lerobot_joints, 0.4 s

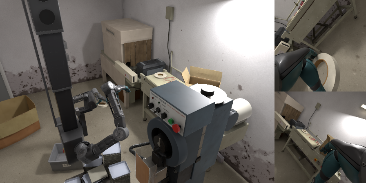R joints 121 21 -51 87 -107 103 -137, 457 -37 1185, 32 9 -94, 88 34 34, 96, tips 15 -12 123, 21 104 125, 4 106 125, -13 107 122. L joints -30 80 40 104 70 -73 3, 467 583 709, -12 21 -97, -99 0 13, 96, tips 15 24 117, 21 -115 119, 4 -113 122, -12 -110 121. Torso joints 21. Base. Camera -132 -1344 2076, 42 75 -51, 87 -49 0
{"right_j1.pos": 121.1, "right_j2.pos": 20.7, "right_j3.pos": -51.2, "right_j4.pos": 86.6, "right_j5.pos": -106.7, "right_j6.pos": 103.0, "right_j7.pos": -137.4, "right_grip.pos": 100, "right_thumb_x.pos": 15.3, "right_thumb_y.pos": -12.1, "right_thumb_z.pos": 122.9, "right_index_x.pos": 21.0, "right_index_y.pos": 103.8, "right_index_z.pos": 124.9, "right_middle_x.pos": 3.7, "right_middle_y.pos": 106.1, "right_middle_z.pos": 125.4, "right_ring_x.pos": -12.7, "right_ring_y.pos": 107.2, "right_ring_z.pos": 122.0, "left_j1.pos": -29.8, "left_j2.pos": 79.7, "left_j3.pos": 39.7, "left_j4.pos": 103.8, "left_j5.pos": 69.8, "left_j6.pos": -72.7, "left_j7.pos": 3.3, "left_grip.pos": 100, "left_thumb_x.pos": 15.4, "left_thumb_y.pos": 23.9, "left_thumb_z.pos": 117.1, "left_index_x.pos": 21.3, "left_index_y.pos": -115.1, "left_index_z.pos": 118.6, "left_middle_x.pos": 4.2, "left_middle_y.pos": -113.2, "left_middle_z.pos": 122.4, "left_ring_x.pos": -12.3, "left_ring_y.pos": -109.6, "left_ring_z.pos": 121.0, "t1.pos": 21.2, "forward.pos": 0.0, "left.pos": 0.0, "turn_left.pos": 0.0}

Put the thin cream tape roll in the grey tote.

{"right_j1.pos": 121.2, "right_j2.pos": 20.7, "right_j3.pos": -51.2, "right_j4.pos": 86.6, "right_j5.pos": -106.7, "right_j6.pos": 103.0, "right_j7.pos": -137.5, "right_grip.pos": 100, "right_thumb_x.pos": 15.3, "right_thumb_y.pos": -11.5, "right_thumb_z.pos": 123.6, "right_index_x.pos": 21.0, "right_index_y.pos": 105.8, "right_index_z.pos": 124.8, "right_middle_x.pos": 3.7, "right_middle_y.pos": 105.9, "right_middle_z.pos": 125.7, "right_ring_x.pos": -12.6, "right_ring_y.pos": 107.2, "right_ring_z.pos": 122.0, "left_j1.pos": -36.8, "left_j2.pos": 63.1, "left_j3.pos": 45.7, "left_j4.pos": 111.2, "left_j5.pos": 59.4, "left_j6.pos": -76.6, "left_j7.pos": 3.1, "left_grip.pos": 100, "left_thumb_x.pos": 11.1, "left_thumb_y.pos": 11.4, "left_thumb_z.pos": 121.3, "left_index_x.pos": 20.2, "left_index_y.pos": -107.0, "left_index_z.pos": 121.7, "left_middle_x.pos": 5.2, "left_middle_y.pos": -100.3, "left_middle_z.pos": 124.8, "left_ring_x.pos": -11.3, "left_ring_y.pos": -102.5, "left_ring_z.pos": 122.9, "t1.pos": 21.1, "forward.pos": 0.0, "left.pos": 0.0, "turn_left.pos": 0.0}
